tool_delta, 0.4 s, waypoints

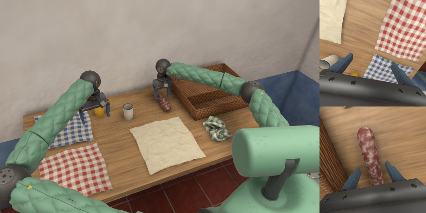R 48 966 1300, 1 100 0, -91 0 -40, 71. L -274 837 939, 0 100 0, -87 0 -49, 110. Base. Camera 1019, 2 63 78, 100 -4 0

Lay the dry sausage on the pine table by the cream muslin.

R498500523500500500500 L500500500500500500500
